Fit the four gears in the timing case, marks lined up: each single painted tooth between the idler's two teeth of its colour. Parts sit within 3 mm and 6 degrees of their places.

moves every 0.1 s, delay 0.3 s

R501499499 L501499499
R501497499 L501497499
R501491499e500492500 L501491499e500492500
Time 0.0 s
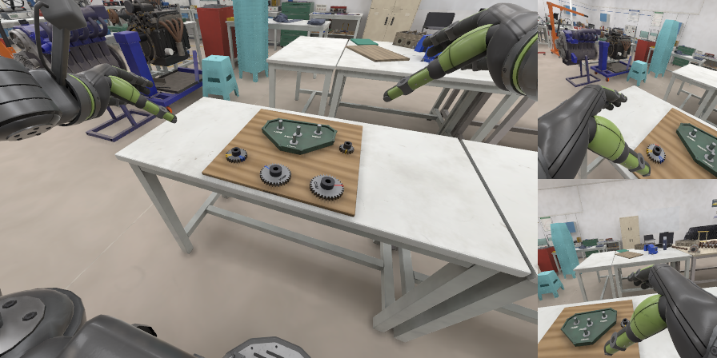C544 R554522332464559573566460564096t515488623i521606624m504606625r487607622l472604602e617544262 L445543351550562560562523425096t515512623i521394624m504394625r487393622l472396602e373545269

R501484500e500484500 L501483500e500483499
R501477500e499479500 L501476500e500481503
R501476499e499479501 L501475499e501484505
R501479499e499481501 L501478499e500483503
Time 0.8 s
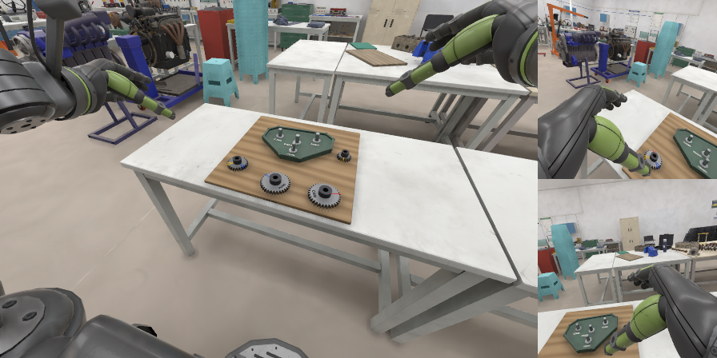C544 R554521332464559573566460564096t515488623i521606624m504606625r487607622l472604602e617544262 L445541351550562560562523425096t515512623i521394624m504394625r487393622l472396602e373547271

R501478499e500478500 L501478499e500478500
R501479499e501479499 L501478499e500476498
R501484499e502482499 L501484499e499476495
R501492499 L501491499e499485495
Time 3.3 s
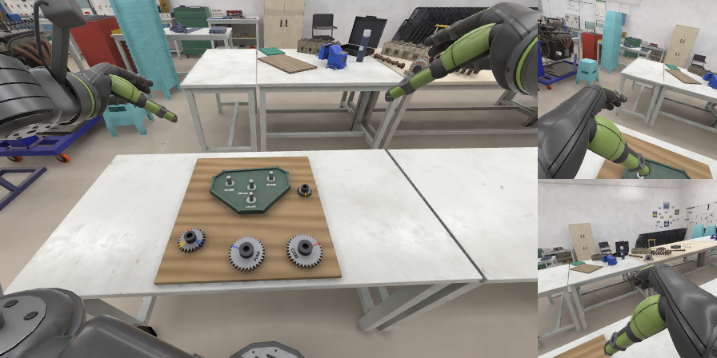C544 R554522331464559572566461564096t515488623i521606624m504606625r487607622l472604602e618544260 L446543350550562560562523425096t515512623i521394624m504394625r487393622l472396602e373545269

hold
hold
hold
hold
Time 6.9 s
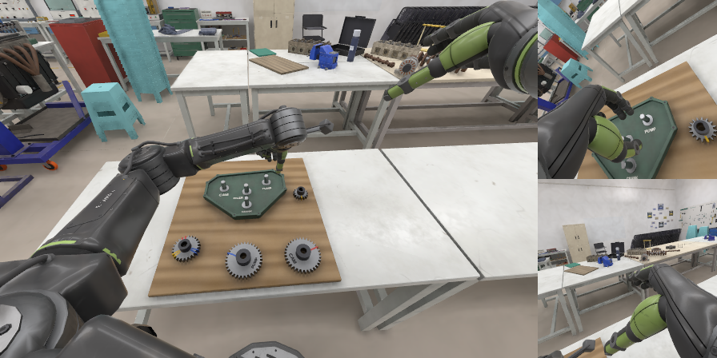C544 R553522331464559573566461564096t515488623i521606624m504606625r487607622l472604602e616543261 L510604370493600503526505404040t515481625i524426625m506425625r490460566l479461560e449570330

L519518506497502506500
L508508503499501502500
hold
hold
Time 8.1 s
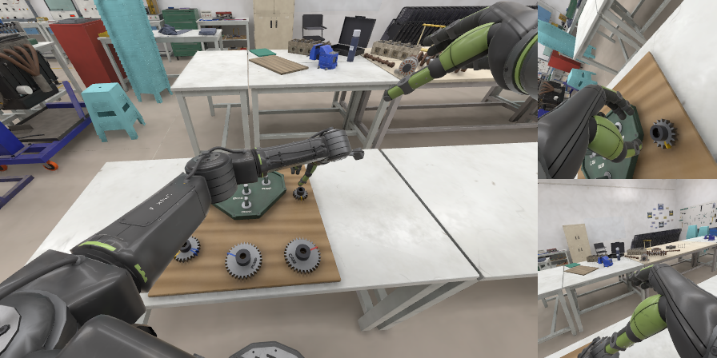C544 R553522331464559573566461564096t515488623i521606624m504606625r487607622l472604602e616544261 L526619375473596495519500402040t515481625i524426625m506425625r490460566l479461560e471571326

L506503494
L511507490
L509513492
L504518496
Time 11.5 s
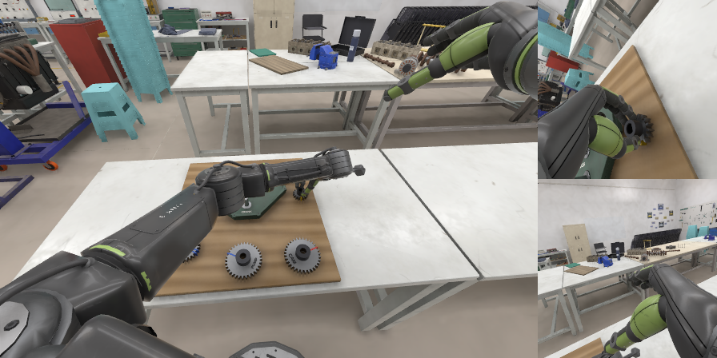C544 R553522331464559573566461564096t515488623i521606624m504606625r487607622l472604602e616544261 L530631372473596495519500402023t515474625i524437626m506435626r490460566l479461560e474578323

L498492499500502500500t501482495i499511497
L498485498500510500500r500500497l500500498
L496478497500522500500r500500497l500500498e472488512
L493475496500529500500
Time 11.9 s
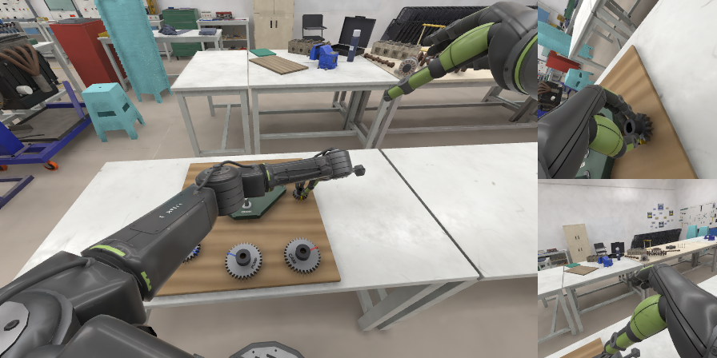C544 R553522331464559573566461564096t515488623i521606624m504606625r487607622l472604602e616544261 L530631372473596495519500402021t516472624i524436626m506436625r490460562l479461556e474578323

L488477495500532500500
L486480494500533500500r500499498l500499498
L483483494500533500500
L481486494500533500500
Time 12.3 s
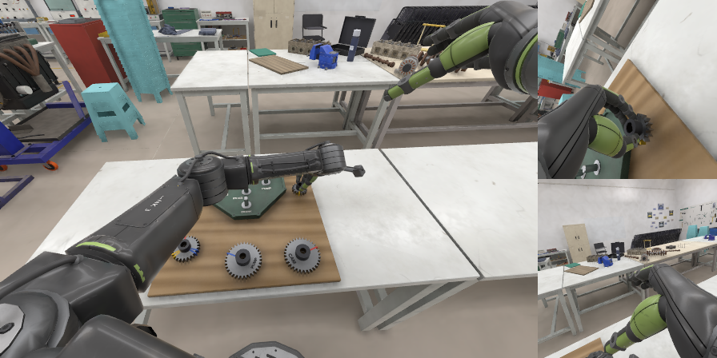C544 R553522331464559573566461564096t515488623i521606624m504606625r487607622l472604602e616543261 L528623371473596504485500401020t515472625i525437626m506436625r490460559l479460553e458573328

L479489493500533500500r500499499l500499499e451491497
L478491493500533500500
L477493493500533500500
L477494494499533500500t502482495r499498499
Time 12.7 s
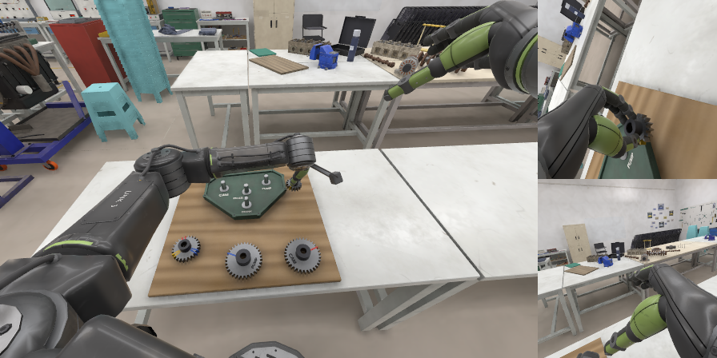C544 R553522331464559573566461564096t515488623i521606624m504606625r487607622l472604602e616543261 L521616370478596517439500420020t515472625i525437626m506436625r490459557l478459551e437570329

L477495494499533500500
L477496494500533500500
L477498494500532500500
L476498495500532500500
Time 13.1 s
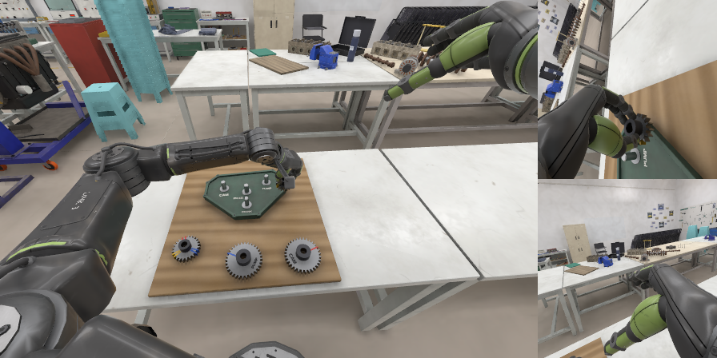C544 R553522331464559573566461564096t515488623i521606624m504606625r487607622l472604602e617544261 L513615368487596524411500454020t515472625i525437626m506436625r490458556l478459551e423568326

L477498495500533500500
L477498494500534501500
L477499494500534501500
L478499494500533501500
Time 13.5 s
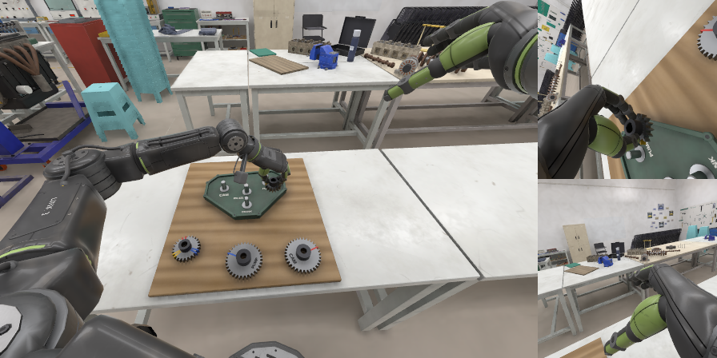C544 R553522331464559573566461564096t515488623i521606624m504606625r487607622l472604602e617544261 L503614366501596527400500501020t515472625i525437626m506436625r490457556l478458551e412566321

L478499494500533501500
L478498494500534501500e510498506
L478499494500534501500e512497507
L478499495500533501500e515496509
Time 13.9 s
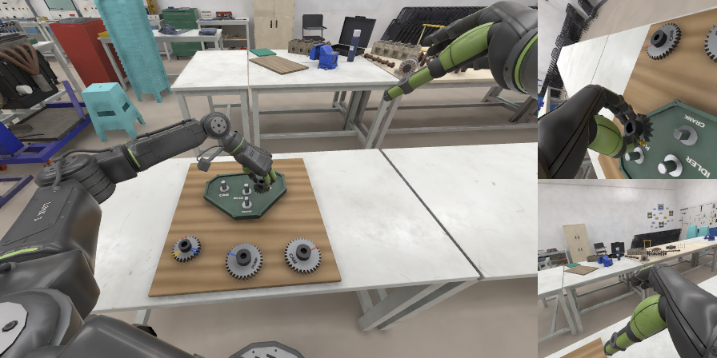C544 R554522331464559573566461564096t515488623i521606624m504606625r487607622l472604602e617544261 L494614364513596524412500548020t515472625i525437626m506436625r490457556l478458551e410568319

L478499495500533501500
L481498495500529501500
L487498496500522501500
L492499497500514501500
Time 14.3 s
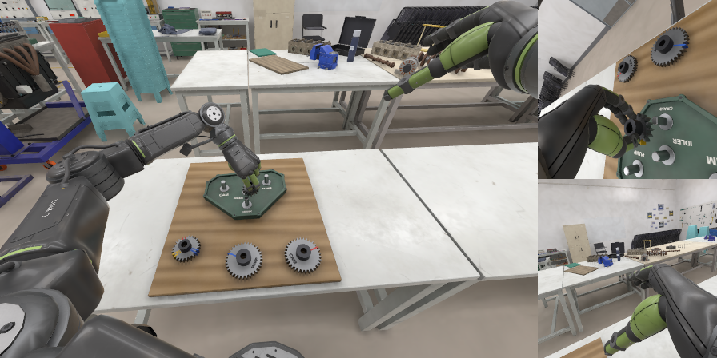C544 R553522331464559573566461564096t515488623i521606624m504606625r487607622l472604602e617543261 L484614362524596515446501584020t515472625i525437626m506436625r490457556l478458551e414567322

hold
Lt503481495
hold
hold
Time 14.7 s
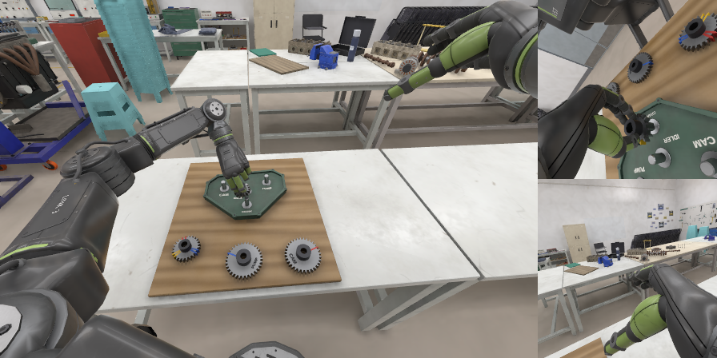C544 R553522331464559573566461564096t515488623i521606624m504606625r487607622l472604602e617543261 L478614360528596506477501597020t515472625i525437626m506436625r490457556l478458551e418567324

hold
hold
L502498498
hold
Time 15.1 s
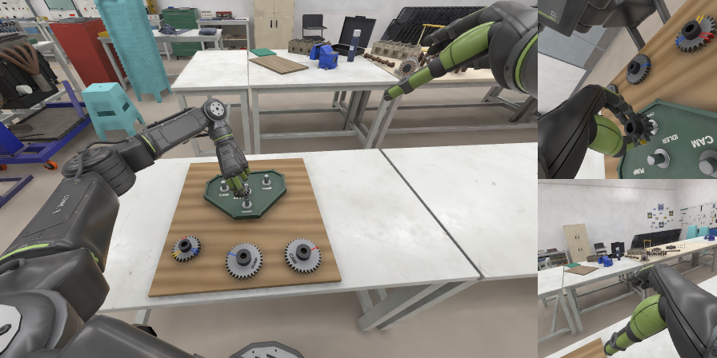C544 R553522331464559573566460564096t515488623i521606624m504606625r487607622l472604602e617543261 L478614360527596505477501597020t517472625i525437626m506436625r490457556l478458551e419567324

hold
hold
L504500497500502503500
L509502495499503505500
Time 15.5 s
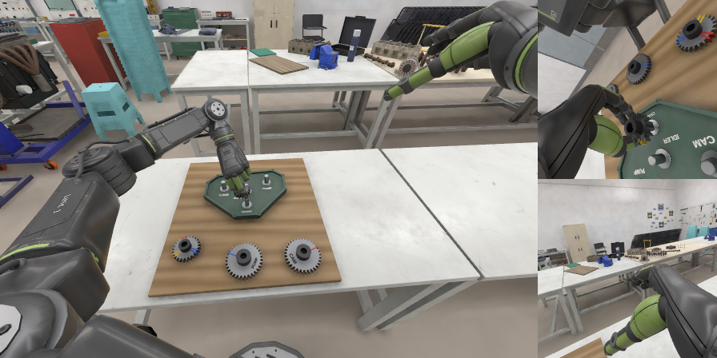C544 R553522331464559573566461564096t515488623i521606624m504606625r487607622l472604602e617543261 L479614360527596506477501597020t517472625i525437626m506436625r490457556l478458551e419567324

L510503494499503505500
L507504495499502504500t501482494m500508497
L504504497
L502504498500501501500
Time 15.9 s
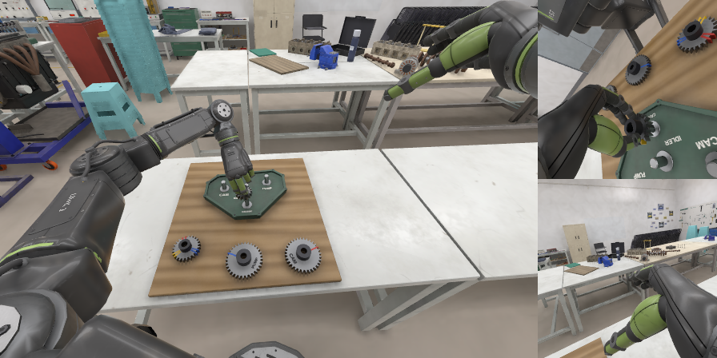C544 R553522331464559573566461564096t515488623i521606624m504606625r487607622l472604602e617543261 L481615359522597504481501598020t517472625i525437626m506436625r490457556l478459551e422567325

L500504499
L499504499
L500505499
L500507499
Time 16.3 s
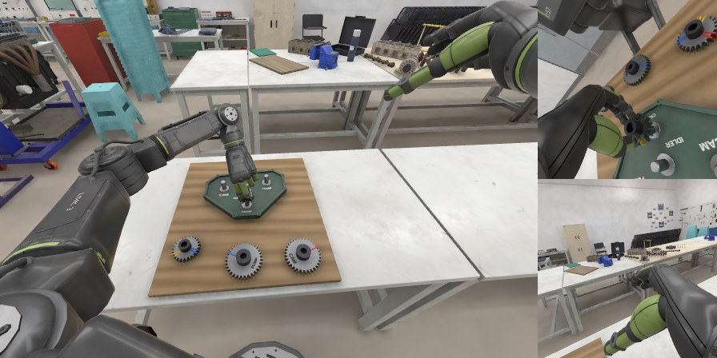C544 R553522331464559573566461564096t515488623i521606624m504606625r487607622l472604602e617543261 L482618358520598503482501598020t516472625i525437626m507436625r490457556l478459551e424568326

L500508499
L500508499
L500508499
L500508499
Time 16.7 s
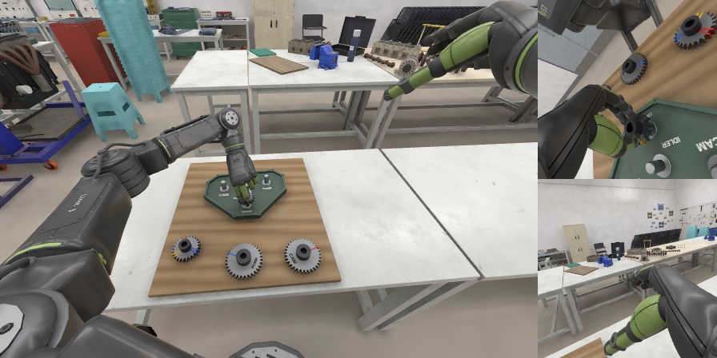C544 R553522331464559573566460564096t515488623i521606624m504606625r487607622l472604602e617543261 L482621358520598503482501598020t516472625i525437626m507436625r490457556l478458551e424570326

L500506499
L500503499
hold
hold
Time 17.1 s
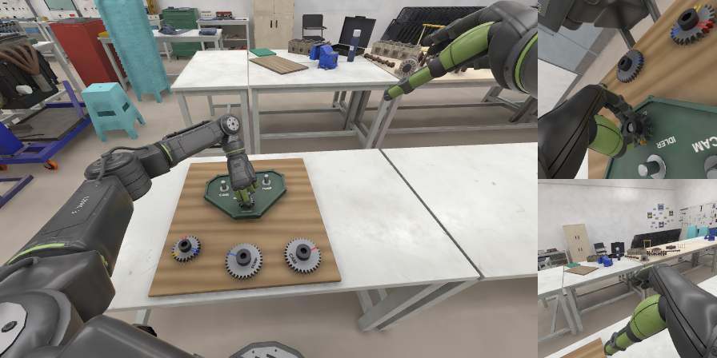C544 R553522331464559573566461564096t515488623i521606624m504606625r487607622l472604602e617543261 L482625358520598503482501598020t516472625i525437626m507436625r490457556l478459551e425571325

L500498499
hold
L500499499t500486496i498508497m499506498
Lt500495499i499503499m500502499
Lt500501500i500499500m500499500
Lt500503500i500497500m501497500
Lt500505500i500495500m500495500
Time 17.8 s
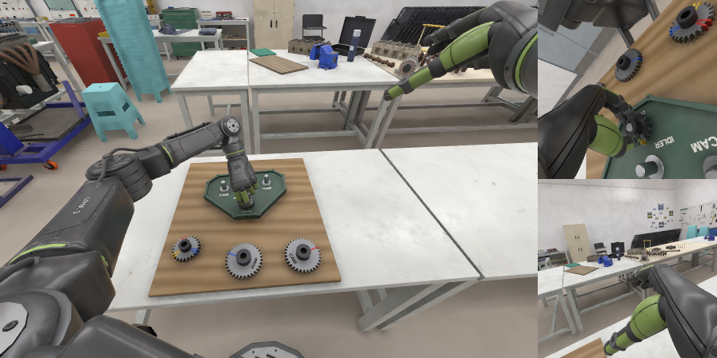C544 R553522331464559573566460564096t515488623i521606624m504606625r487607622l472604602e617543261 L482626358520598503482501598022t516473625i525436626m506435625r490457556l478459551e425572325

Lt500510500i500488500m500489500r500502504l500501504
Lt499507500i499491500m500492500r500501504l500501503
Lt499503500i499495500m500496500r500502507l501502506
Ll500500503
Lr500500503l500500503
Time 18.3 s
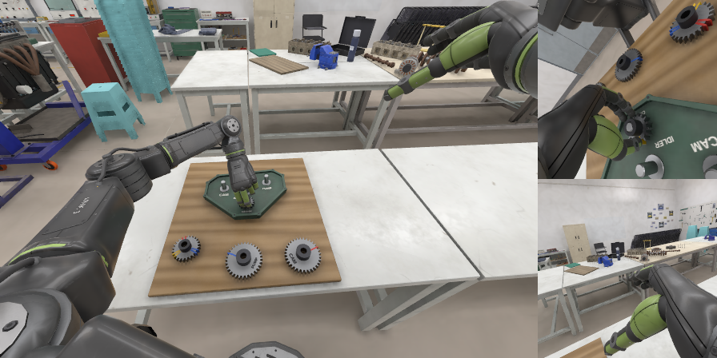C544 R553522331464559573566461564096t515488623i521606624m504606625r487607622l472604602e617543261 L482626358520598503482501598038t516480625i525427626m507427625r490458558l478459553e425572325

L500497499r500500502l500500502
L500491498r500500502
L498485496i500501500e495491500
L485484486501502499500r500500502l501500501
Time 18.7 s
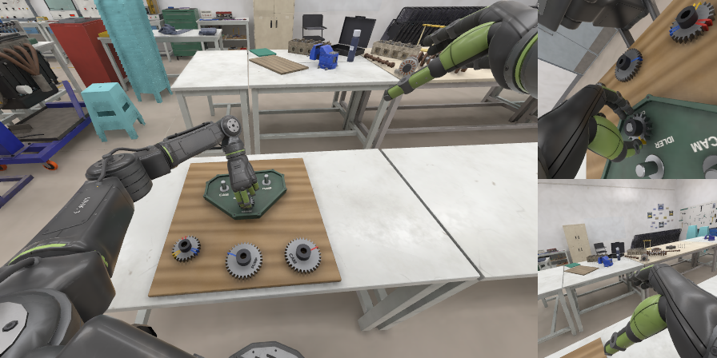C544 R553522331464559573566461564096t515488623i521606624m504606625r487607622l472604602e617543261 L482626358520598503482501598041t515481625i524425626m507425625r490459563l478460557e425572325

L470488474501505497500r500500501
L458494464500507496500
L453498460500508496500l500501501
L451499459500508496500
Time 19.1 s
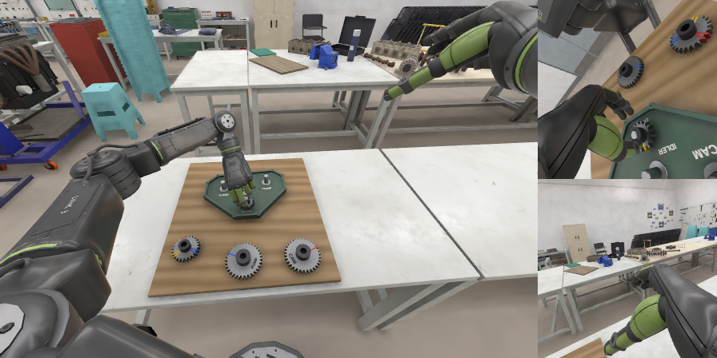C544 R553522331464559573566461564096t515488623i521606624m504606625r487607622l472604602e616543261 L475620353522598503486500599040t515481625i524426626m507425625r490460566l479460559e415569322

L452500459500508496500e455489463
L453501459500508496500e459485461
L455501461500507497500
L464501469499506497500
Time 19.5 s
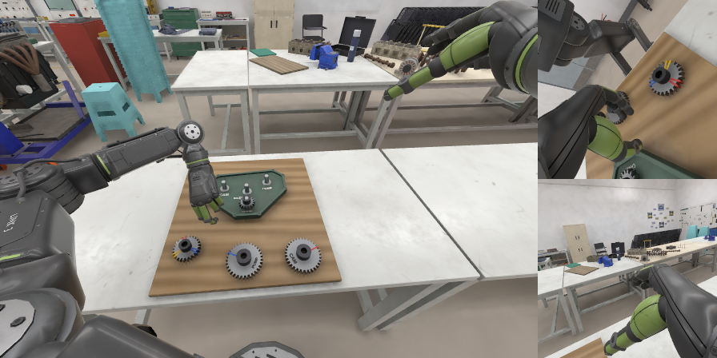C544 R554522331464559573566460564096t515488623i521606624m504606625r487607622l472604602e617544262 L455620336528596501497499600040t515481625i524426626m507425625r490460566l478461560e394566307

L476501479499504498500
L488501489
L497500496500501500500
hold
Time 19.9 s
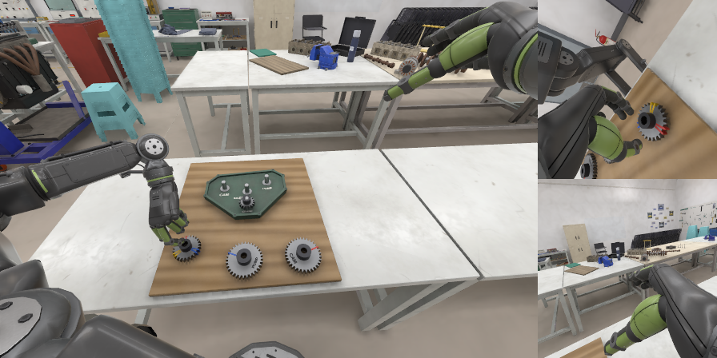C544 R554522332464559573566460564096t515488623i521606624m504606625r487607622l472604602e617544262 L441620324533595499505499600040t515481625i524426626m507425625r490460566l478461560e383562296

hold
L503505498t500502500i500498500m500498500
L507511497
L509514496499500501500
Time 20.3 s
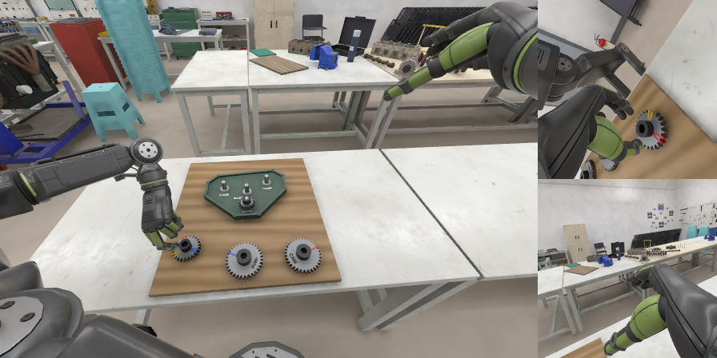C544 R554522332464559573566461564096t515488623i521606624m504606625r487607622l472604602e617544262 L439621322533594498506500600040t515481625i524426626m507425625r490460566l478461560e381561292

L508514496
L505514498
L502512498
L500508498
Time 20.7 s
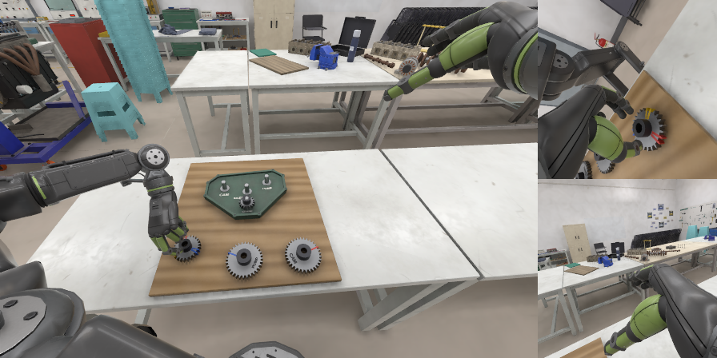C544 R554522332464559573566460564096t515488623i521606624m504606625r487607622l472604602e617544262 L441626321532595497506501600044t515482625i524424626m507424625r490460566l478461560e382562294

L500504499
hold
L501500499
hold
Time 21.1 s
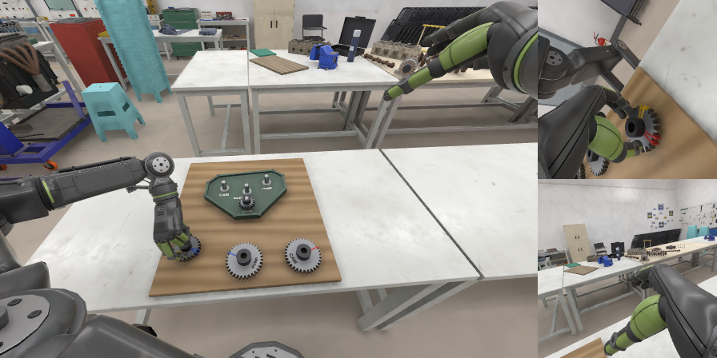C544 R554522332464559573566460564096t515488623i521606624m504606625r487607622l472604602e617544262 L442631321532595497506501600044t515483625i524424626m507423625r490460566l478461560e383564295

hold
Lt500494500i500506500m500505500
hold
Lt500494500i500507500m500505500
Lt500495500i500507500m500505500
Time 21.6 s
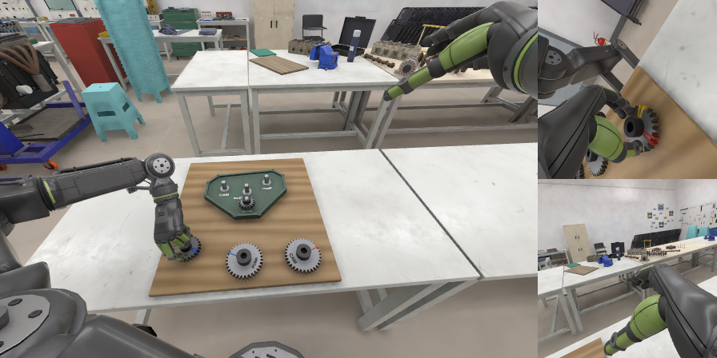C544 R554522332464559573566460564096t515488623i521606624m504606625r487607622l472604602e617544262 L442631321532595497506501600044t515482625i524424626m507424625r490460566l478461560e383564295

Lt500495500i500507500m500505500
Lt500500499i500507500m500505500
Li500502499m500505500
Lm500505500
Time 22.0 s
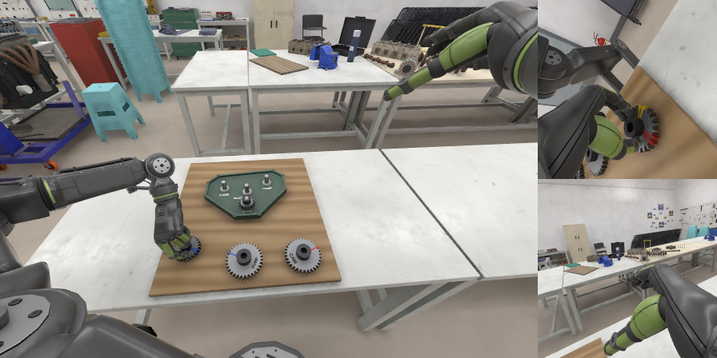C544 R554522332464559573566460564096t515488623i521606624m504606625r487607622l472604602e617544262 L442631321532595497506501600030t515476625i524432626m507430625r490460566l478461560e383564295

Lm500506500
Lt500494500i499507499m500502499
Lt501485497i499511498m499506497r500500497l501499498
Lt501480495i498513497m499507496
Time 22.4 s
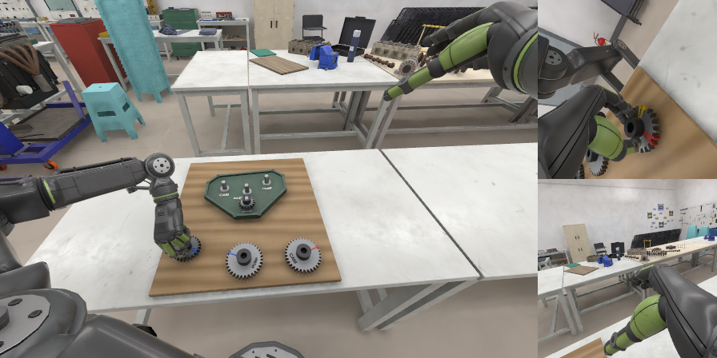C544 R554522332464559573566460564096t515488623i521606624m504606625r487607622l472604602e617544262 L442631321532595497506501600028t515477624i524433626m507435626r490460566l478461560e383564295

Lt502479494m499508496r500500497l501499497
L501498499t502477493i498514496m500509496r500500497l501500497
L501496499
L501492498t502477493i498514495r500500497l500500498
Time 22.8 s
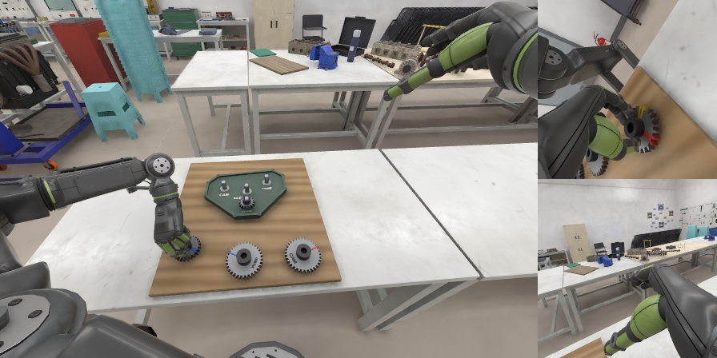C544 R554522332464559573566461564096t515488623i521606624m504606625r487607622l472604602e617544262 L442631321532595497506501600025t515476624i524435626m506437625r490460564l479461558e383564295

L501487499501499500500t502474491i497516494m499511495r500500497l500500498
L503478502500495500500l500500498
L508471507500491499500r500499497l500499498
L517467519500485499500t502475492i497516495l500499498
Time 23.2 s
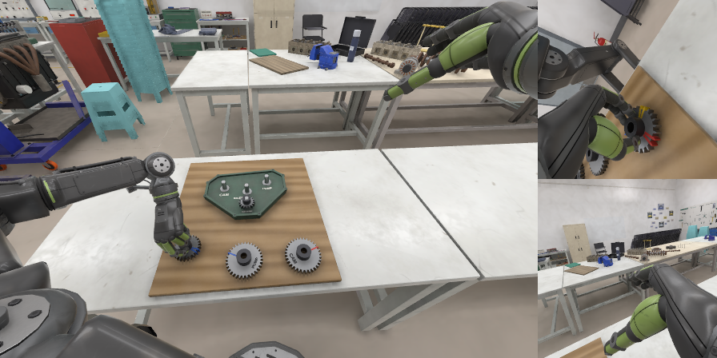C544 R554522332464559573566461564096t515488623i521606624m504606625r487607622l472604602e617544261 L442630321532595498506500600024t515475624i525435626m506437625r490460560l479460555e383563294

L525469530500481500500
L530477538500480500500
L533485542500480500500r500499499l500499499e520504525
L534491542500479500500e522504525
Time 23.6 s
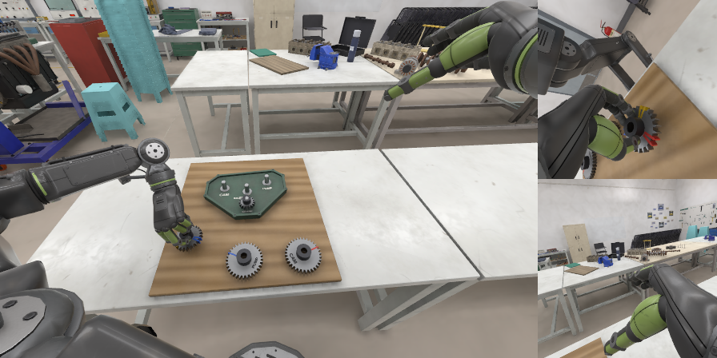C544 R554522331464559573566460564096t515488623i521606624m504606625r487607622l472604602e617544262 L447618328532595503489500599023t515474624i524435626m505437625r490459557l478459552e385563298

L534494542501479499500e524504525
L533497542501479499500r499499499
L533497543501479500500
L534497543501479500500
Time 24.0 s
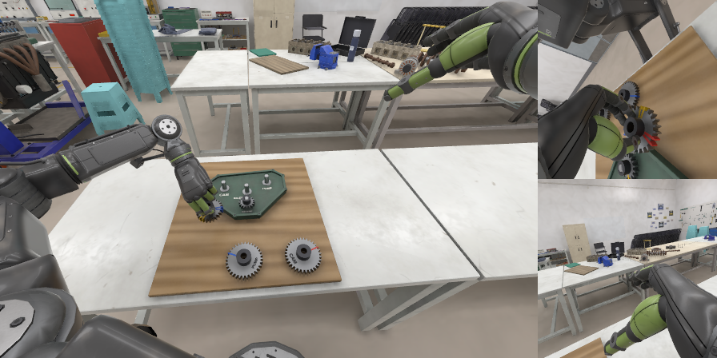C544 R554522331464559573566461564096t515488623i521606624m504606625r487607622l472604602e617544261 L459614343530595511463501593023t515474624i524435626m505437625r490458557l478459551e392564306

L533497540502481500500
L526497531502485500500
L517497521501489500500e516498510
L508497510501494500500e508497505
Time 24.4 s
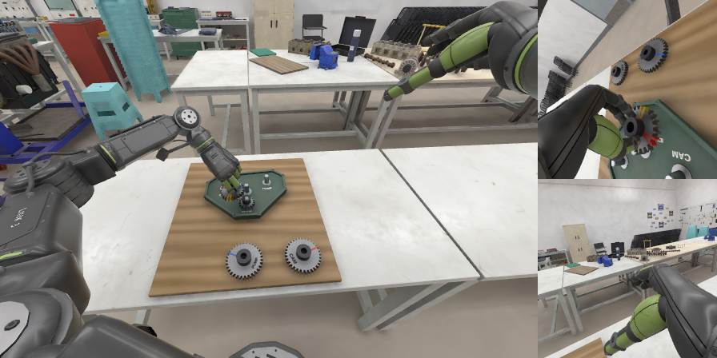C544 R554522331464559573566460564096t515488623i521606624m504606625r487607622l472604602e617544261 L474614362525595519436501577023t515474624i524435626m505437625r489458556l478458551e404567316

Le503499502
L500497499
hold
L501498499
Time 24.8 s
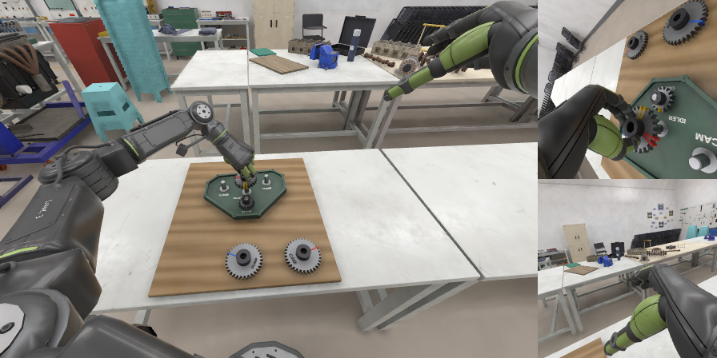C544 R553522331464559573566461564096t515488623i521606624m504606625r487607622l472604602e617543261 L482614373521595524424500565023t515474624i524435626m505437625r489457556l478458551e411567320

L501500499498499502500t501475492m501510496r500499500
L501503499495497503500
L501505499495497504500
L501505499496498503500
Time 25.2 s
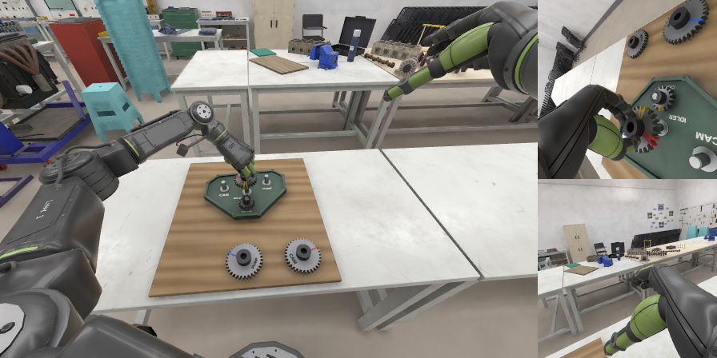C544 R553522331464559573566460564096t515488623i521606624m504606625r487607622l472604602e617544261 L482614373521595524424500565023t515474624i524435626m505437625r489457556l478458551e411567320

L501503499
L500503498
L500503498
L500503498
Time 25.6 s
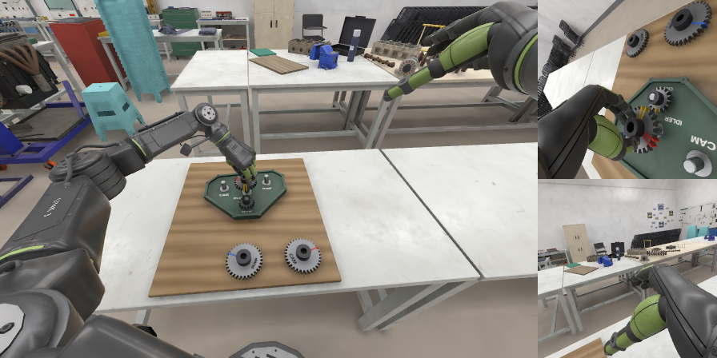C544 R553522331464559573566461564096t515488623i521606624m504606625r487607622l472604602e617544261 L482617373515597518422501562023t514474624i524435626m507437625r490457556l478458551e415568322

L500503499
L500503499
L500503499t503475491
L500502499
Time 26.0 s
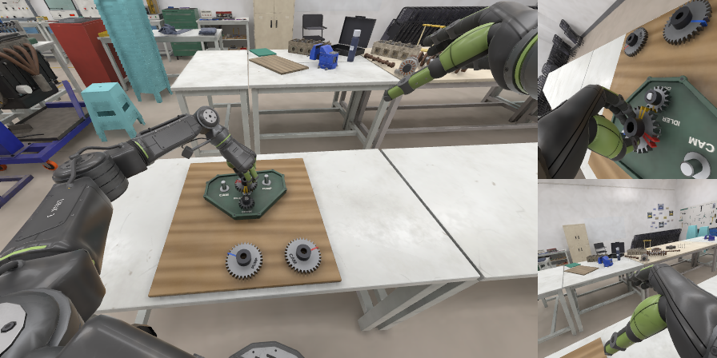C544 R553522331464559573566460564096t515488623i521606624m504606625r487607622l472604602e617544261 L482620373515597518422501562023t514474624i524435626m507437625r490457556l478458551e415569322

L500500499
hold
hold
L500499498500498501500
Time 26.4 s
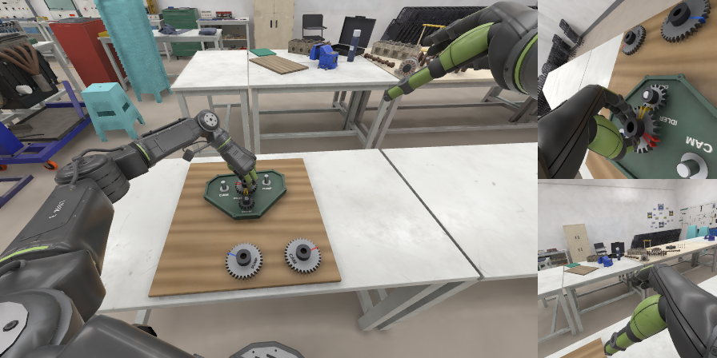C544 R553522331464559573566460564096t515488623i521606624m504606625r487607622l472604602e617544261 L482622373515597518422501562023t515474624i524435626m507437625r490457556l478458551e415570322

L500500498500497501500
L500501499500498500500
L500501499
L501502499
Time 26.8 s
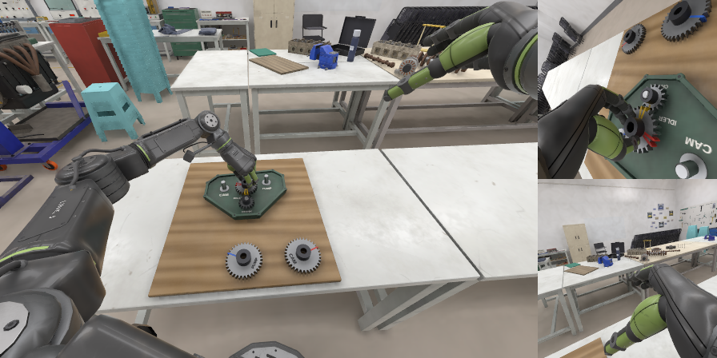C544 R553522331464559573566461564096t515488623i521606624m504606625r487607622l472604602e617544261 L482623373514597518420501560023t515474624i524435626m507437625r490457556l478458551e415570321

L501502498
L500503498
L500503499
L500502499
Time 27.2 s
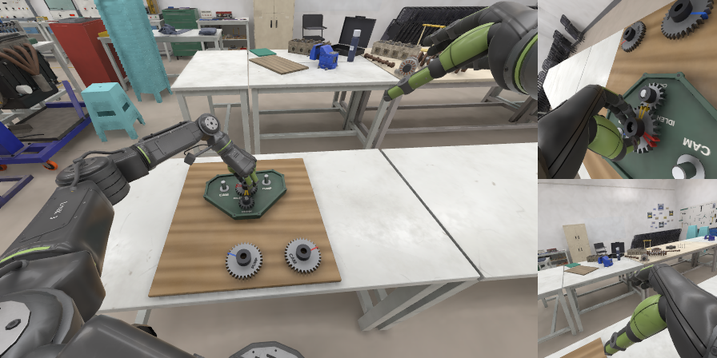C544 R553522331464559573566461564096t515488623i521606624m504606625r487607622l472604602e617544261 L482625373515597518420501560023t515474624i524435626m507437625r490457556l478458551e415571321

L500501499
Lt504475492i497517494m499510496
hold
L501498498
